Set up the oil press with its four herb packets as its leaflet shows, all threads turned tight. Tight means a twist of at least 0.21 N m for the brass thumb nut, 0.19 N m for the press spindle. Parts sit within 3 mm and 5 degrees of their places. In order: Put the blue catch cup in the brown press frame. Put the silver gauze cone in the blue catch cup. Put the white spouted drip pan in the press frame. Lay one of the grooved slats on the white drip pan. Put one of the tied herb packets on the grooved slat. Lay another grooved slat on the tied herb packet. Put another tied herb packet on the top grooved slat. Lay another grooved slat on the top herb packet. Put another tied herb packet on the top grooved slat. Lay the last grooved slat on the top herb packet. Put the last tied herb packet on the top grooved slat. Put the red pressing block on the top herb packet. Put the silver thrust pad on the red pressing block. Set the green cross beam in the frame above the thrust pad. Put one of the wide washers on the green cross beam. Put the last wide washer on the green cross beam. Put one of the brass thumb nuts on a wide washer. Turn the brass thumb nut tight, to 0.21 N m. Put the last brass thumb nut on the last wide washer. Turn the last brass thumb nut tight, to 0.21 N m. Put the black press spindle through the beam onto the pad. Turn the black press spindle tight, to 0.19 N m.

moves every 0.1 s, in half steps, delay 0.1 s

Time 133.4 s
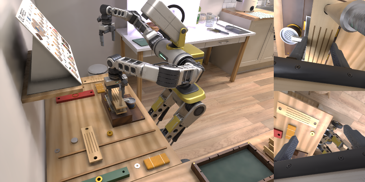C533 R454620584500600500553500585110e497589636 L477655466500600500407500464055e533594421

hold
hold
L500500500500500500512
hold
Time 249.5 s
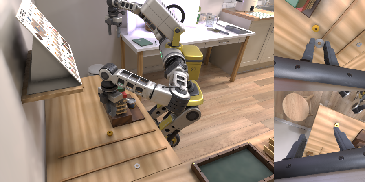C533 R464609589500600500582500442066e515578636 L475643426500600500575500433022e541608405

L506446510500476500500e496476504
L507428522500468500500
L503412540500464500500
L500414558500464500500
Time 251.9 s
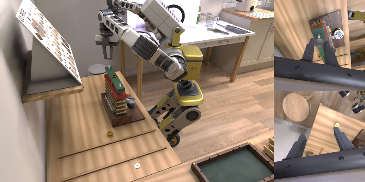C533 R464609590500600500582500443066e515577636 L465610496500600500599500485022e510571442

L498536498
L500532500502500500500
L500520500
hold
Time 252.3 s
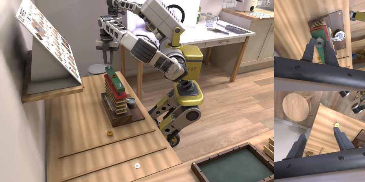C533 R464609590500600500582500442066e515577636 L465617496500600501599500485022e509573440

hold
L500500500
hold
L500504500
L500510500500500498500
L500516500
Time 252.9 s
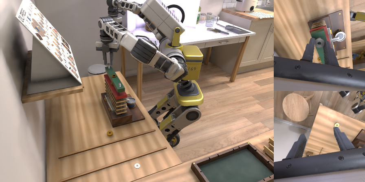C533 R464609590500600500582500442066e515577636 L465618496500600501599500485022e509574439

L500518500
L500520500
L500520500
L500514500
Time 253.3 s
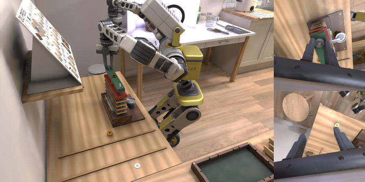C533 R464609590500600500582500442066e515577636 L465622496501600501599499485022e508576438

hold
hold
L500500500500500500513
hold
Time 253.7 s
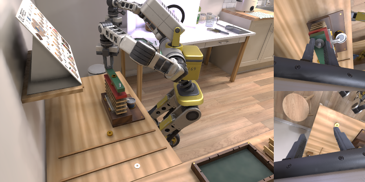C533 R464609590500600500582500442066e515577636 L465623496501600501599500485030e508576438

hold
hold
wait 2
L500480500
L500464500
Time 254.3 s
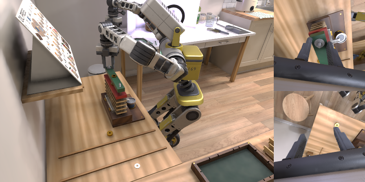C533 R464609590500600500582500442066e515577636 L465621496501600501599499485035e508576438

L500460500
L500466500
L500468500
L500466500
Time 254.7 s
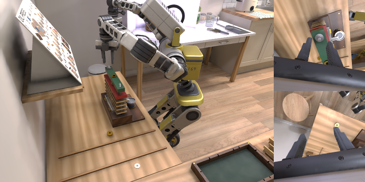C533 R464609590500600500582500442066e515577636 L465614496501600501599500485035e509573440

L500466500
L500468500
L500480500
hold
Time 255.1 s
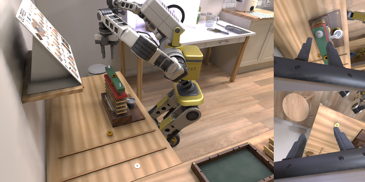C533 R464609590500600500582500442066e515577636 L465607496501600501599500485035e510571442

hold
B500500501
B500500509
B500500523
R500500498 B500500540
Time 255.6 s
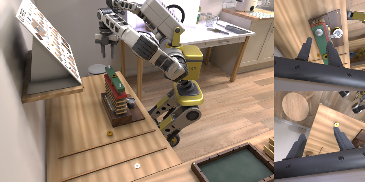C533 R463609587500600500584500445066e512577634 L466607493501600501599500488035e512571440

R500500496 B500500554
L502500498 B500500563
R498500498 L502500498 B500500568
B500500568
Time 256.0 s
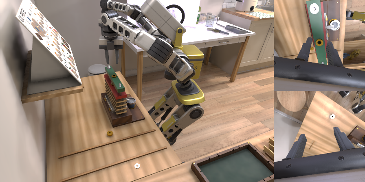C533 R455609566500600500592500461066e495577622 L476607475500600501600500506035e530571431

R500500500 B500500564
B500500555
B500500542
B500500526
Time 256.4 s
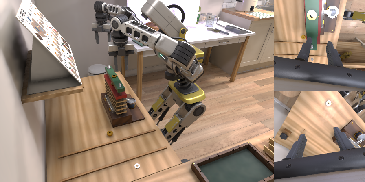C533 R451609548500600500597500476066e483577611 L486607461500600501598500522035e545571427

R500500502 L498500502
R500500504 Le502492506
hold
hold
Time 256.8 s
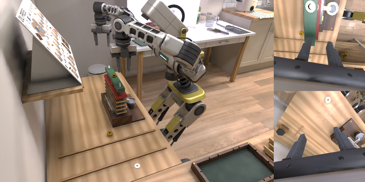C533 R451609545500600500598500478066e480577607 L488607459500600501597499524035e550570427

hold
hold
L500502498500502500507
L504508482500512500500
L507514464500526500500
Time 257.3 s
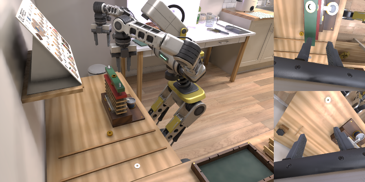C533 R451609545500600500598500478066e480577607 L488608458500600501597500523042e550571426

L512524440500542500500
L514530428500552500500
L512526436500546500500
L509520452500536500500
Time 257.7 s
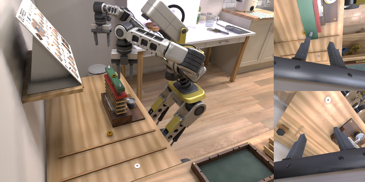C533 R451609545500600500598500478066e480577607 L490613445501600501600500492042e555578418

L507518458500532500500
L509520454500532500500
L512530436500542500500
L516544420498556502500
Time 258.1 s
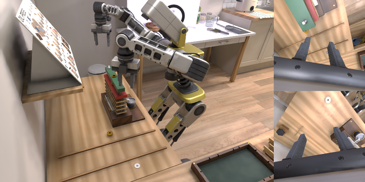C533 R451609545500600500598500478066e480577607 L492617435501600501594500467042e559584413

L520552413498560502500
L520556417500556500500e535540475
L516550432500546500500e530528483
L513544446498534500500
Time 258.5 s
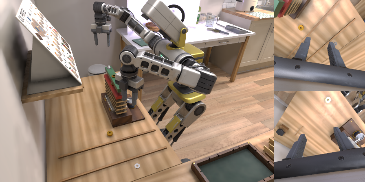C533 R451609545500600500598500478066e480577607 L496627419500600501576500435042e565591409

L509532462498524500500
L507528470500520500500
L511540460500526500500
L515556446500538500500
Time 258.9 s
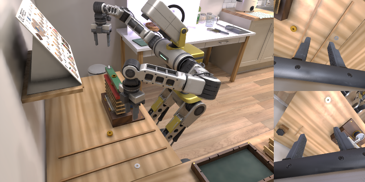C533 R451609545500600500598500478066e480577607 L498635410500600501560500420042e568596407

L516568436500548500500
L516570434500552502500
L515560444500544502500
L511548458498536500500
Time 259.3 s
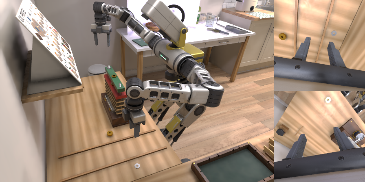C533 R451609545500600500598500478066e480577607 L502649397500600501531501405042e573603404

L507536470498530500500
L505534472500526500500
L507546466500532500500
L509560460500538500500
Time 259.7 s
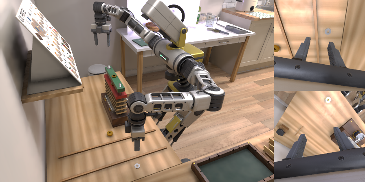C533 R451609545500600500598500478066e480577607 L504658389500600500508500400042e574606404

L507556468500530500500
L503542480498518500500
L502522492498508500500
hold
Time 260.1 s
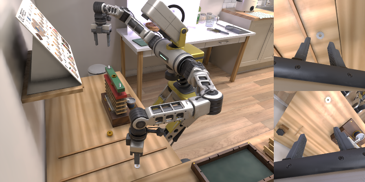C533 R451609545500600500598500478066e480577607 L505670382501600500486500401042e574610403

hold
hold
L500514500
L498532500e496504500
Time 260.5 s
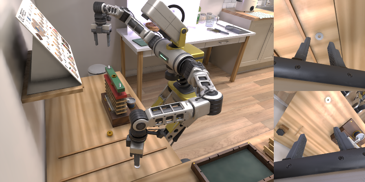C533 R451609545500600500598500478066e480577607 L505671382500600500486500401042e574610403

L498544500500500502500e498504500
L498544500
L500534500
L500522500
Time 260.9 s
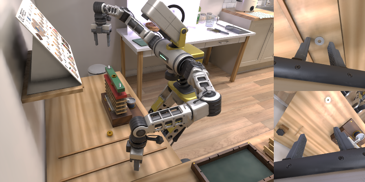C533 R451609545500600500598500478066e480578607 L505679382500600500486500401042e573611403

L500510500
L500504500
hold
L500500500500500500472
hold
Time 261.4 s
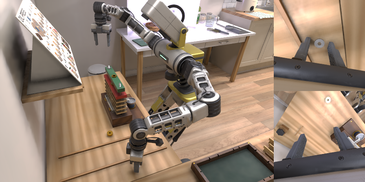C533 R451609545500600500598500478066e480577607 L505681382500600500486500401042e573612403

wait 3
L500500500500500500491
hold
hold
L498482506500502500500
L496460512500504500500
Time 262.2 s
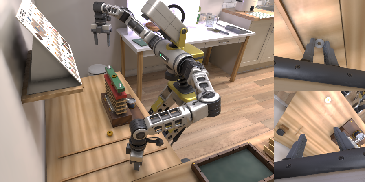C533 R451609545500600500598500478066e480578607 L505681382500600500486500401021e573612403

L491434528500508500500
L485420540502512500500
L483420546500514500500
L485432544500512498500
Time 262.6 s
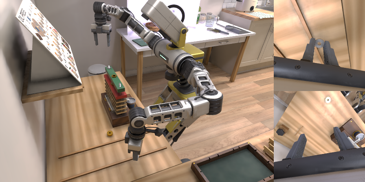C533 R451609545500600500598500478066e480577607 L503668387499600500480500402021e574609403

L489452532500510498500
L491464524502508500500
L491460528502508500500
L487444540500512500500e488472506
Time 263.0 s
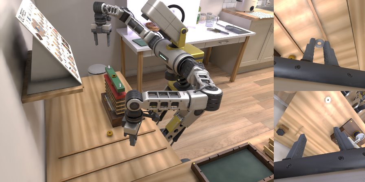C533 R451609545500600500598500478066e480577607 L500656396500600500472500404021e571605404

L481430555500514500500
L480420563500516500500
L480418567500518500500
L480420567500518500500
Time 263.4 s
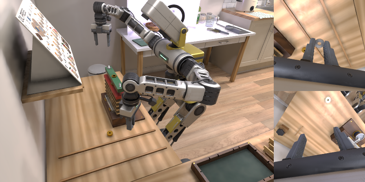C533 R451609545500600500598500478066e480577607 L497642406500600500463500407021e568599406

L480426565500516500500
L482434559500514500500
L487452542502510500500
L491468530502508500500
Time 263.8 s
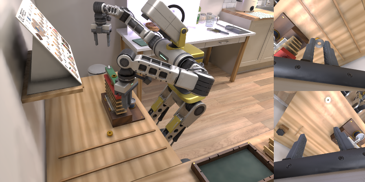C533 R451609545500600500598500478066e480577607 L492626420500600500452499413021e561592409

L491468532500508500500
L487456544500510500500e479466523
L482444561500512500500e475446535
L480436571500514500500e473438545
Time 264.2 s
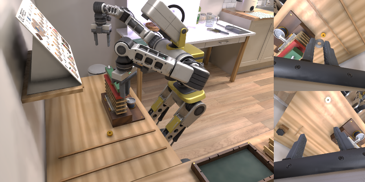C533 R451609545500600500598500478066e480577607 L490618427500600500446500416021e557587413

L480446569500512500500e475444545
L484464560500510500500e477462537
L487482546
L489496536
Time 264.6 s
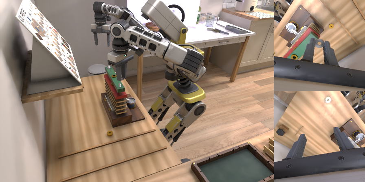C533 R451609545500600500598500478066e480577607 L486606443500600500438500422021e550574423

L491510530
L493520524
L496516514
hold
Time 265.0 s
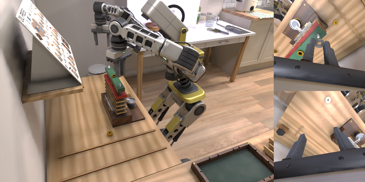C533 R451609545500600500598500478066e480577607 L484608449500600500438500421021e548574424

hold
hold
L500516500
L500532500
